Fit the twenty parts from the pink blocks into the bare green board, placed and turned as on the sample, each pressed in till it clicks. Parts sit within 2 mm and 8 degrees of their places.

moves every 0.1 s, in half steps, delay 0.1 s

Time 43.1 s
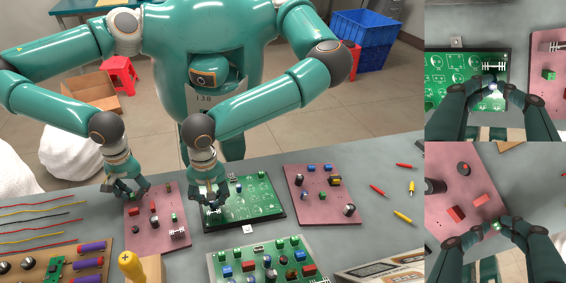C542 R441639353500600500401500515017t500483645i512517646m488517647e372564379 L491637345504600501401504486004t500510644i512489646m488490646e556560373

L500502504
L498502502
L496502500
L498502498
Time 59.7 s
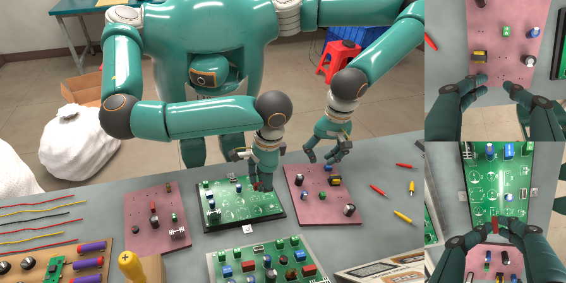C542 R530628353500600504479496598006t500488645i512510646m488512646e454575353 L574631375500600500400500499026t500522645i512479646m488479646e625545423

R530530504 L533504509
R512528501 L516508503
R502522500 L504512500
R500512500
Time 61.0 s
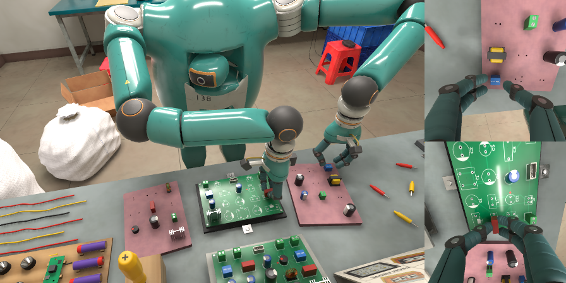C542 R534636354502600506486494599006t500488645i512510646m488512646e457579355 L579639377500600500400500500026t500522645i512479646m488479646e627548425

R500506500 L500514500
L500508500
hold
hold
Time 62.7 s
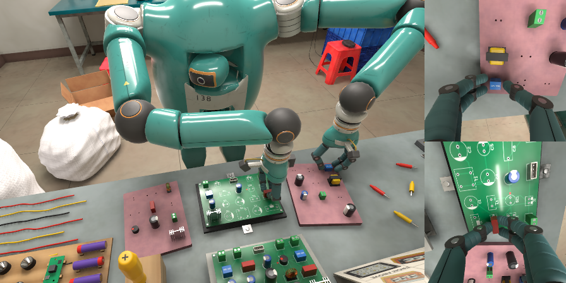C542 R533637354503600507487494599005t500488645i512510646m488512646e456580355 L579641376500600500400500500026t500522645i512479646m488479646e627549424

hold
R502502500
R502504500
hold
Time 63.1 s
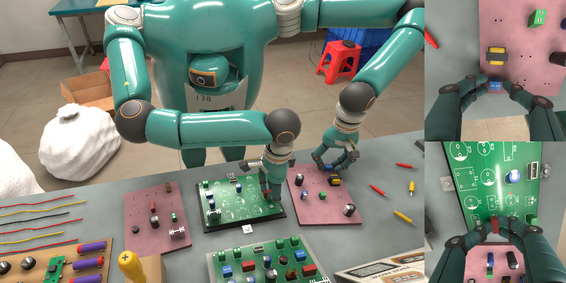C542 R534637354503600507487493599005t500488645i512510646m488512646e456580355 L579641376500600500400500500026t500522645i512479646m488479646e627549424

R500502500
hold
hold
R500506500 Lt500496500i500503500m500503500
R500512500 Lm500504500
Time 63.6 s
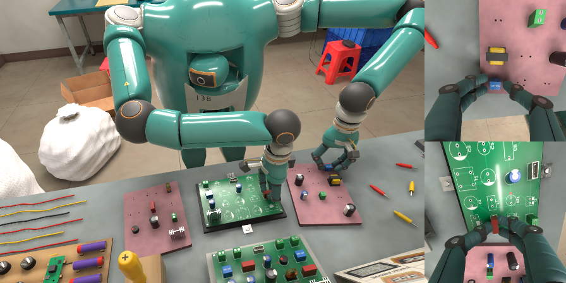C542 R534638354503600507487494599005t500488645i512510646m488512646e456580355 L579641376500600500400500500024t500521645i512480646m488480646e627549424

R500516500 Lt500496500i500504500
R500520500 Lt500496500i500504500m500504500
R500520500500500500500 Lt500496500m500504500
R500516500t500516493i500487495m500488496 Lt500498500i500504500m500504500
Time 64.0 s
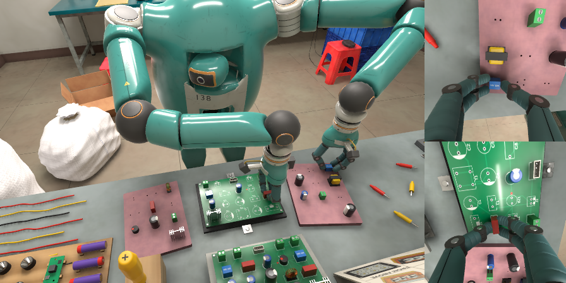C542 R534638354503600506486494599005t500489644i512510646m488512645e456581356 L579641377500600500400500500016t500517645i512484646m488484646e626549424

R500504500 Lt500497499i500502500m500501500
R500494500 Lt500491496i500506498m500506498
R500494500 Lt500485493i500511495m500511495
Lt500484493i500512495m500512495
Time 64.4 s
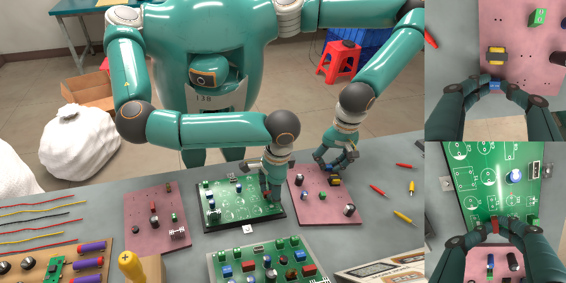C542 R534638354503600507486494599006t500489645i512511646m488512646e456580355 L579641377500600500400500500013t500515645i512485646m488485646e627550424

Li500512495
hold
Rt500512494i500490496m500491496
R500498500t500504499i500496499m500497499 L500490500
R500502500t500499500i500501500m500501500 L500478500
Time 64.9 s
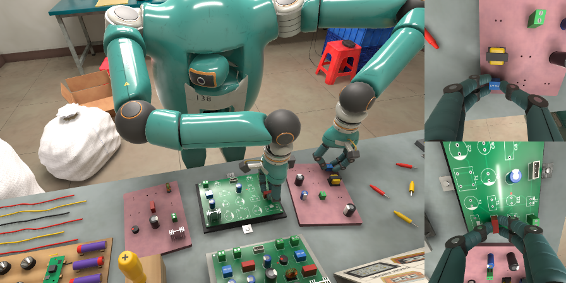C542 R534638354503600507486494599006t500488645i512511647m488512647e456580355 L579641376500600500400500500012t500515645i512485646m488485646e627549425

Rt500498500i500502500m500502500 L498468500
Rt500497500i500503500m500503500 L494464500
Rt500496500i500504500m500504500 L488468497500498500500
R500500502i500504500m500503500 L480474494
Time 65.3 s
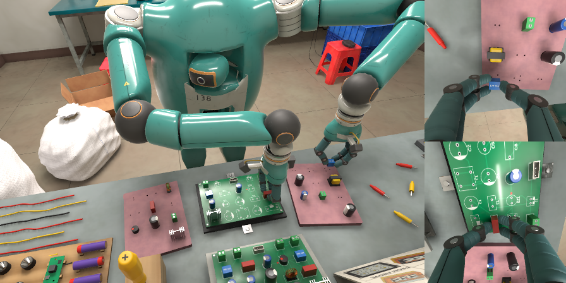C542 R534638354503600507486494599012t500485645i512514647m488515647e456580355 L578634376500600500400500500012t500515645i512485646m488485646e627546426

R500490502 L469486491500498500500e488494473
R498478500t500499500 L459494487500496498500
R486470495t500499500 L449498484502494498500
R469464489500498500500 L443498481500494500500
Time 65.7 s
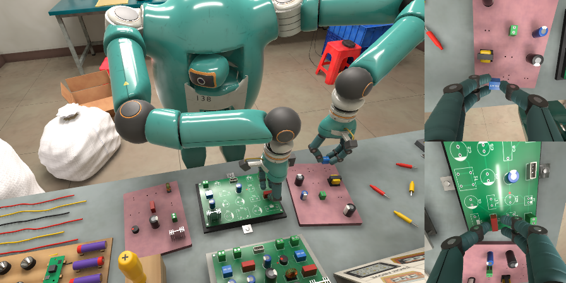C542 R533634354503600507486494599017t500483645i512517647m488517647e455579354 L571631374501600500400501497012t500515645i512485646m488485646e623546418

R439472483500496500500t500499500 L443502481500494500500
R414482477498494502500 L443500481500494500500
R390492469498494502500 L441500481500494498500
R376496466498494502500 L441500481500494498500e462504447
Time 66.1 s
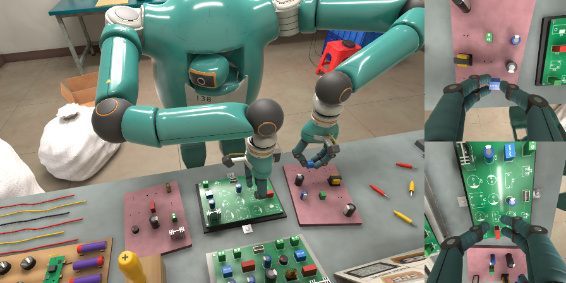C542 R518629349503600505483496598019t500482646i512517647m488517647e438576351 L558631370501600500400501493012t500515645i512485646m488485646e617549406

R370500465498492502500 L441500481500494500500
R371500463498492502500 L441500481500494500500
R373500464500494502500 L443500483500494500500
R372498466500494502500 L443500481500494500500
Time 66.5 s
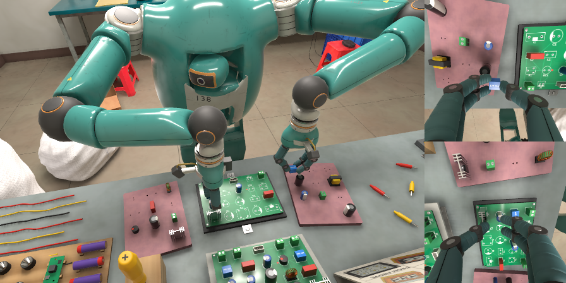C542 R489629341502600503478498598019t500482646i512517647m488517647e411574354 L545631366502600501401502488012t500515645i512485646m488485646e608550396

R372498466498492502500 L443500481498494500500
R374500466498492502500 L447500484498494498500
R384500469498494502500 L457502486
R402500474498494502500 L465508489500496500500
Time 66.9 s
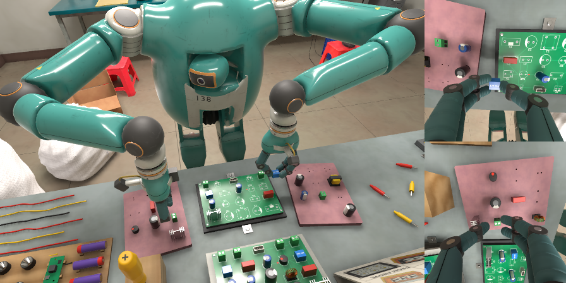C542 R461629333501600501473499596019t500482646i512517647m488517647e390569364 L533631362503600500401503483012t500515645i512485646m488485646e598552387

R431500480 L477516492
R459502487500498502500 L488524495e485510489
R482508495 L496526500e491508493
R494512498 L498522500
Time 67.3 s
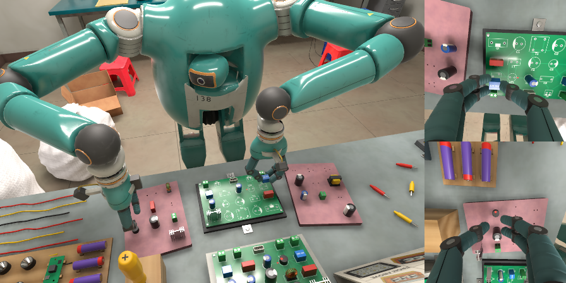C542 R448629329500600501470499595019t500482646i512517647m488517647e384567368 L528635361503600501402503482012t500515645i512485646m488485646e594555385

R500508500498500500500
L500504500
R500500500
hold
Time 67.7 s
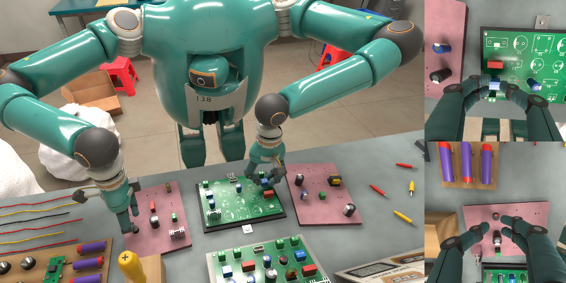C542 R448631328500600500470500595019t500482646i512517647m488517647e384567368 L528637361502600500402503482012t500515645i512485646m488485646e594555385

R500502500i500501500
R500512500 L500504500502498498500
R500522500 L498508500506498496500
R500530500 L498508500
R500532500 L500504500
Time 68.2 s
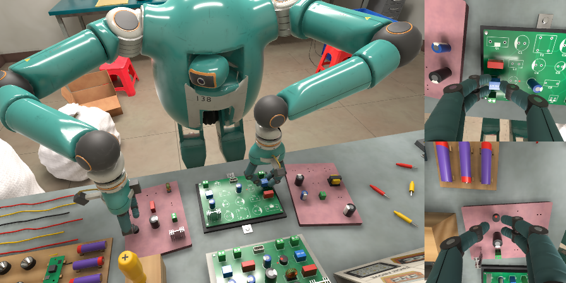C542 R448634328500600500470500595019t500482646i512518647m488517647e384569368 L528638361504600503402504481012t500515645i512485646m488485646e593556384

R500530500 L500504500
R500524500 L500506500
R500516500 L500506500
R500510500
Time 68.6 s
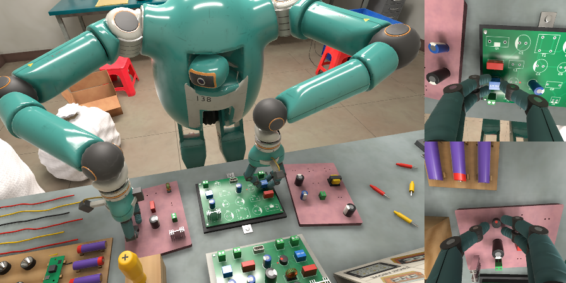C542 R448640328500600500470500595019t500482646i512518647m488517647e385572368 L528639361504600503402505481012t500515645i512485646m488485646e593557384

L500502500
hold
hold
hold
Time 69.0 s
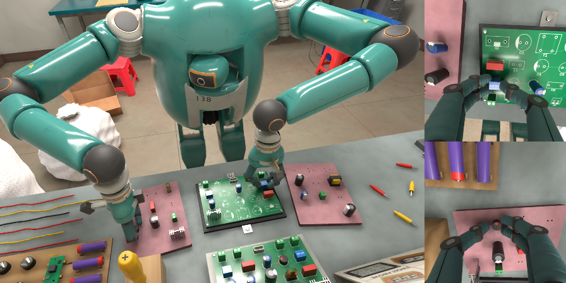C542 R448641328500600500470500595019t500482645i512518647m488517647e385572368 L528640361504600503402505481012t500515645i512485646m488485646e593557384

Rt500505500i500494500m500495500 L500504500
L500510500
Rt500505500i500494500m500494500 L500516500
Rt500505500i500494500m500494500 L500518500
Rt500501500i500498500m500494500 L502518500t500487495i500513496m500513496
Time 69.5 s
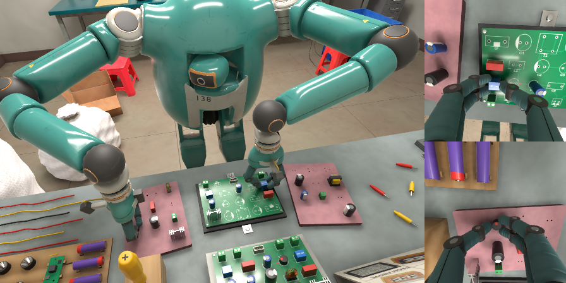C542 R448641329500600500470500595010t500486646i512513647m488513647e385572368 L528640361504600503402504481012t500514644i512485645m488485646e592558384

Rt500504498i500496498m500497498
Rt500511495i500491496m500493496 L502504500t500486494i500512496m500512496
Rt500517492i500487494m500489494 L502494500
Rt500517492m500488495 L502492500
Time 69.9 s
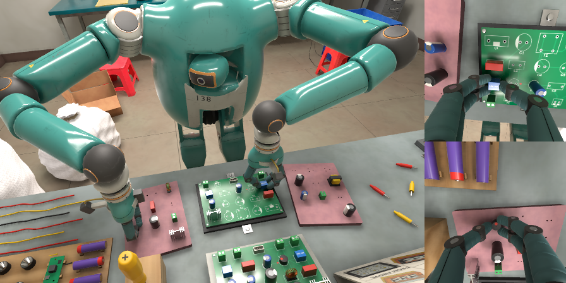C542 R448641328500600500470500595007t500487645i512511647m488511646e385572368 L528640361504600503402504481012t500514644i512485646m488485646e593558384

Ri500487494m500488495
hold
hold
R500490500 L500498498t500492497i500506498m500506498
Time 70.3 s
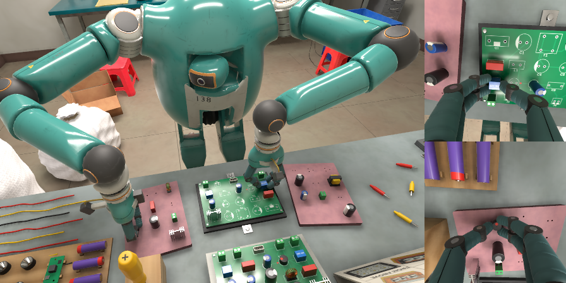C542 R448641328500600500470500595005t500488645i512510646m488511646e384572368 L528640361504600503402504481012t500514644i512485646m488485646e593558384

R500478500 L500500498t500499500i500499500m500499500
R504464502 L500502500t500502500i500498500m500499500
R512456505 L500502500t500503500i500497500m500498500
R533454513502502500500 Lt500503500i500497500m500497500
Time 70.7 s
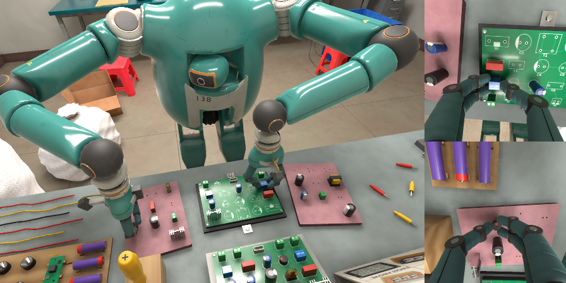C542 R449635329500600499470501595005t500488645i512510646m488511646e384569368 L528640361504600503402504481016t500516645i512483646m488483647e593558384

R559454521 L500500500
R588464533502504500500 L500490500
R609474543502504500500 L504478500500498500500t500502500i500499500
R619486548502504500500 L522470502498484500500t500503500i500499500m500499500
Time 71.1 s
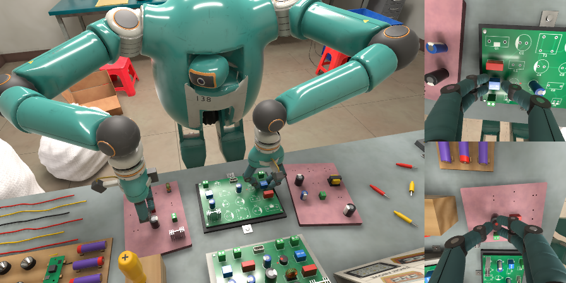C542 R464626335500600501472499596005t500488645i512510646m488511646e395569360 L528638361504600503402504481021t500519645i512481646m488480647e593556384

R621494548502504500500e596512458 L546466504498464500500i500499500
R620498550502504500500 L580470506498438502500
R620500550500504500500 L606480509496418502500
R622506550500504498500 L619492512496408502500
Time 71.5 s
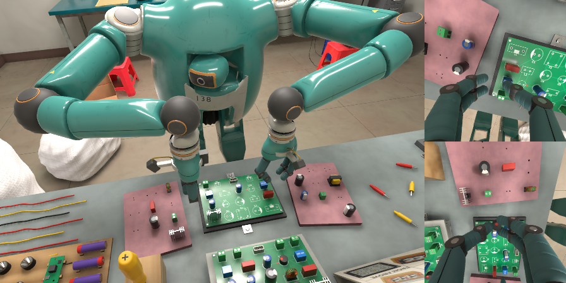C542 R490624346500600502475498597005t500488645i512510646m488511646e418573352 L541632361502600502415503448025t500521645i512480647m488480647e607551395

R621512548502506498500 L624496510496404500500e573480584
R609524543 L622498508498406500500e563480585
R593534538500504500500 L614500509498412502500e550486580
R568538528 L588500507498430502500
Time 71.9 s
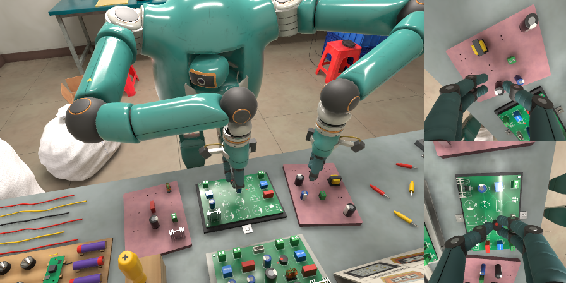C542 R515628357500600503478497598005t500488645i512510646m488511646e442577352 L568631363501600501471501404025t500522645i512480647m488480647e621548414

R541540517 L558502505498454500500
R515536507 L528508500500478500500
R504524500 L508512499500494498500
R500512500 L500510500
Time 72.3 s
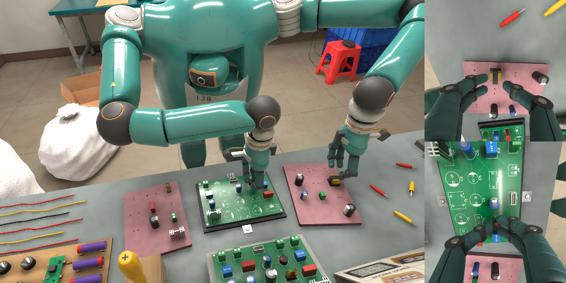C542 R523636360500600503479497598005t500488645i512510646m488511646e447581353 L579632364500600500500500400025t500522645i512480647m488480647e624548419

L498504500500500500500
hold
hold
R500502498500502500500 L500508502t500504500i500496500m500496500
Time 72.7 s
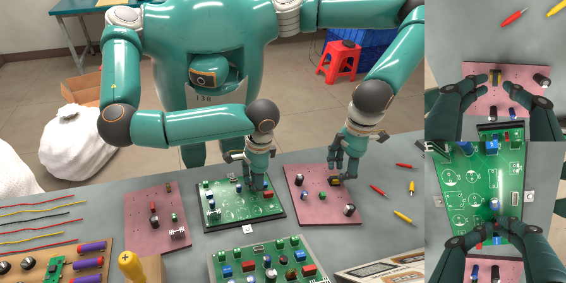C542 R523637360500600503479497598005t500488645i512510646m488511646e447581353 L579633364500600500501500400025t500522645i512480647m488480647e624548418

R500506498 L500516502
R500506498 L500522500i500497500m500497500
R500504500 L500524500
R500504500 L500522500
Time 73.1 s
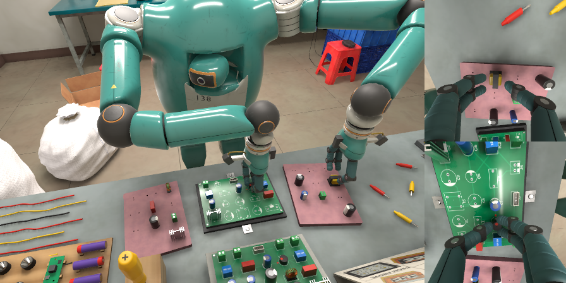C542 R523638360500600503480497598005t500488645i512510646m488511646e447581354 L579637364500600500500500400032t500525645i512476647m488476647e624550418

R500506500 L500516500
L500510500
R500506500 L500508500
hold
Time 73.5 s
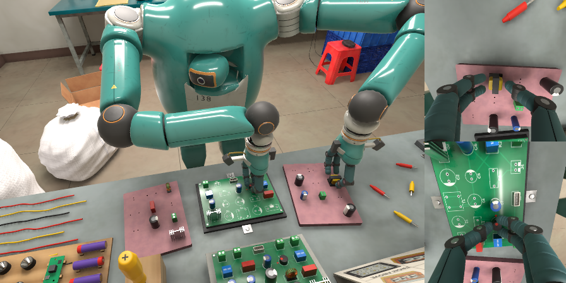C542 R523638360500600503480497598005t500488645i512510646m488511646e447582354 L579640364500600500500500400032t500525645i512476647m488476647e623552417

hold
hold
R498504500500502500500
R496500498502504500500
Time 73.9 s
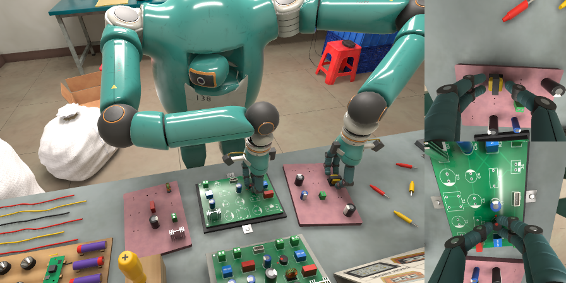C542 R523638360500600503481497598005t500488645i512510646m488511646e447582354 L579640364500600500500500400032t500525645i512476647m488476647e623552417

hold
hold
R502500500
hold
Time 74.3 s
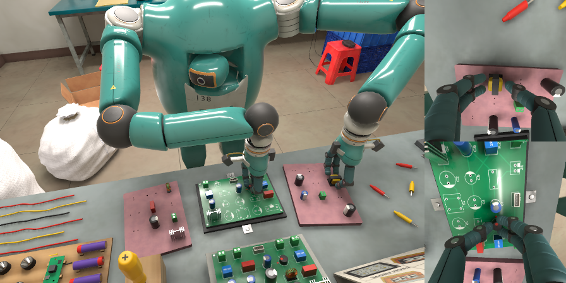C542 R523638360500600504482496598005t500488645i512510646m488511646e447582354 L579640364500600500500500400032t500525645i512476647m488476647e624552417

R502500502
hold
R500500502
hold
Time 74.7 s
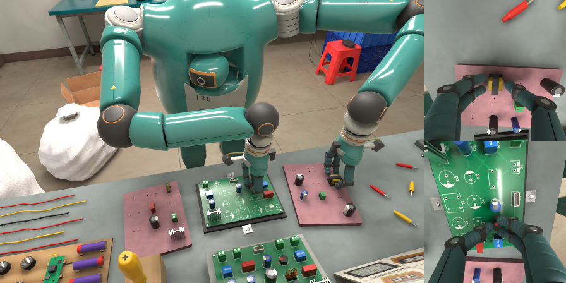C542 R523638360500600504482496598005t500488645i512510646m488511646e447582354 L579640364500600500500500400032t500525645i512476647m488476647e623552417

R498500500
R498500498
hold
R502502500
R502504500
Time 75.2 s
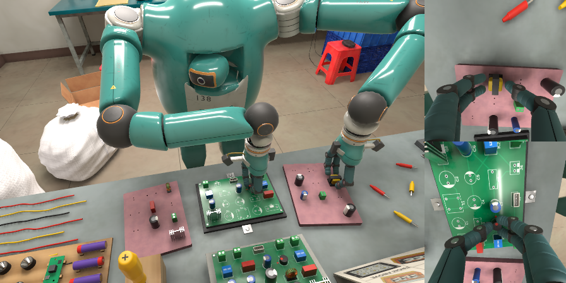C542 R523638360500600504482496598005t500488645i512510646m488511646e447582354 L579640364500600500500500400032t500525645i512476647m488476647e624552417

R500504500
hold
hold
Rt500512495i500491496m500491496 Lt500497500i500504500m500505500
R500502500t500504499i500497499m500497499 Lt500496500i500505500
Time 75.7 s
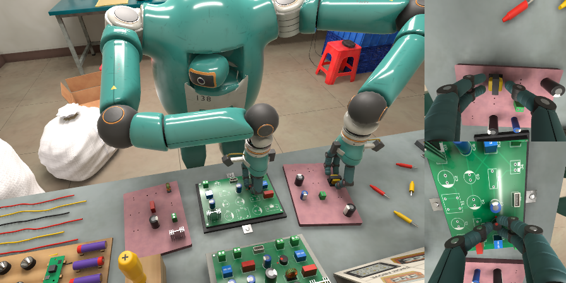C542 R523639360500600504482496598005t500488645i512510646m488511646e447582354 L579640364500600500500500400032t500525645i512476647m488476647e623552417

Rt500499500i500501500m500501500 Li500505500m500505500
Rt500498500i500502500m500502500 Lt500496501i500505500m500505500
Rt500497500i500503500m500503500 Lt500496501i500505500m500505500
Rt500496500i500504500m500504500 Lt500498500i500505500m500506500
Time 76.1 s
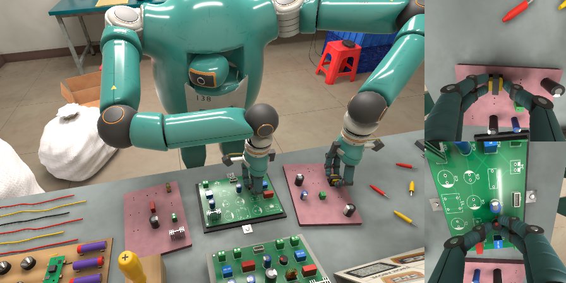C542 R523639360500600504482496598010t500486645i512513647m488513646e447582354 L579640364500600500500500400022t500521646i512482647m488482647e623552417

Lt500496499i500503499m500503499
Rt500497500 Lt500489496i500507497m500508497
Rt500497500 Lt500483493i500511495m500512495
Lt500482492i500512495m500513495
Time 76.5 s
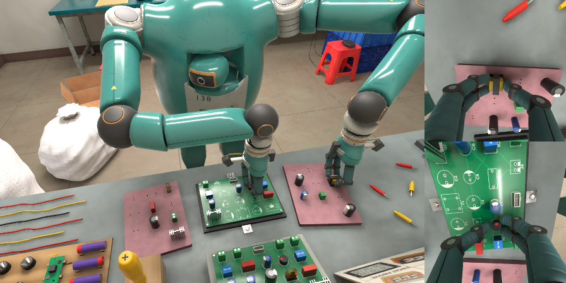C542 R523639360500600504482496598016t500483645i512516647m488516646e447582354 L579640364500600500500500400019t500520646i512483646m488484647e624552417

Lt500482492i500513495m500514494
hold
Lt500483493i500514495
R500498500 Lm500514495
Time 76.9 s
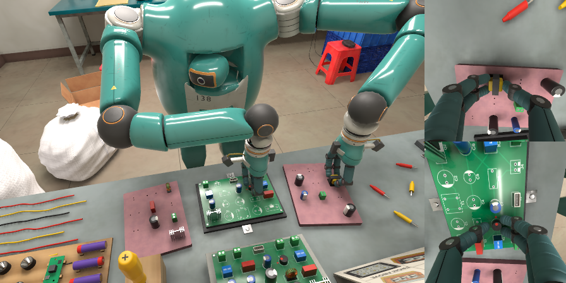C542 R523639360500600504482496598018t500481645i512516647m488516646e447582354 L579640364500600500500500400018t500519645i512483646m488484647e623552417

R500496500
R500490498t500501500i500501500m500501500
R500482496
R503484492496498500500t500500501i500501500
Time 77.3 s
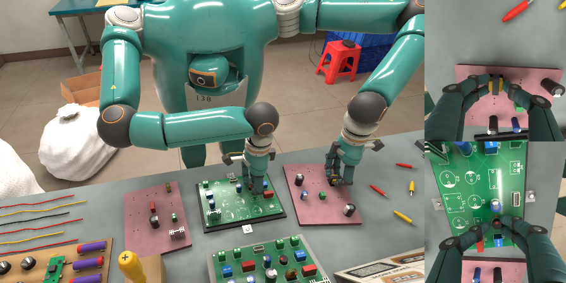C542 R523637359500600504482496598018t500482645i512517647m488517647e447581353 L579640364500600500500500400018t500519645i512483646m488484647e623552417

R503490488494496500500i500501500
R501496486
R501500486496498498500
R501508492
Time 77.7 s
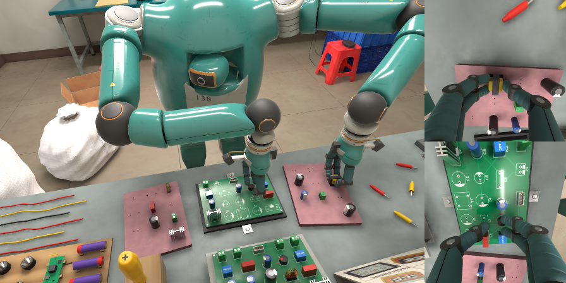C542 R523635357501600500480500598019t500481646i512518647m488517647e447579353 L579640364500600500500500400018t500519645i512483646m488484647e623552417

R500516500
R500516502
R500520500m500502501
R500520500
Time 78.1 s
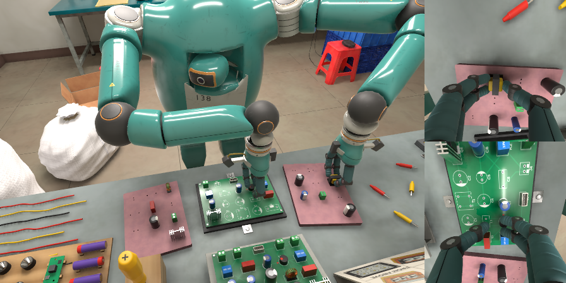C542 R523637357502600500479500598017t500481646i512516645m488516645e447580353 L579640364500600500500500400018t500519645i512483646m488484647e623552417

Ri500503502
R502510498m500504502
R502502498
Ri500504503m500504503
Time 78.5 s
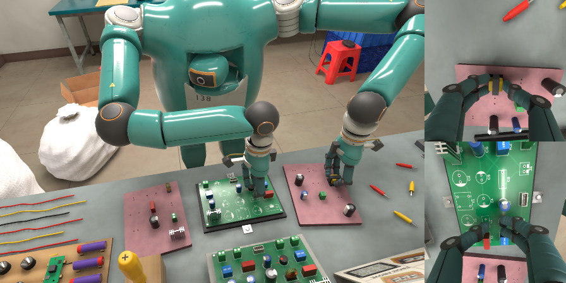C542 R523637356501600500479500598019t500481646i512517646m488517646e447580353 L579640364500600500500500400018t500519645i512483646m488484647e623552417

R502502500m500504502
hold
hold
R502500502 L500490500
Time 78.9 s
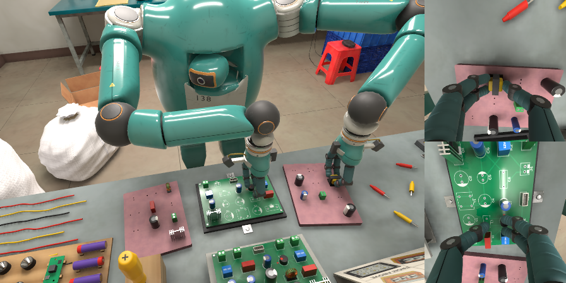C542 R523636356501600500480500598020t500481646i512518647m488518647e447580353 L579640364500600500500500400018t500519645i512483646m488484647e624552417

R502494502 L498478500
R500486502 L486466495500498500500
R496476502500498500500i500499499m500499499 L469462487
R484468501500486500500m500498499 L440470477500496500500
